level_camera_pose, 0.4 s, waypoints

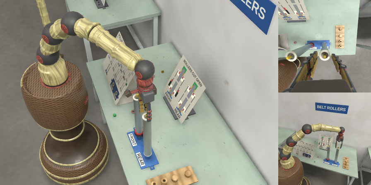R -3 1146 936, 1 100 0, 33 -1 -94, 53. Base. Camera 1539, -2 73 68, 100 3 0
R499787484501600500533499406053 B500500500

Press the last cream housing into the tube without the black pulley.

R499787484501600500533499406031
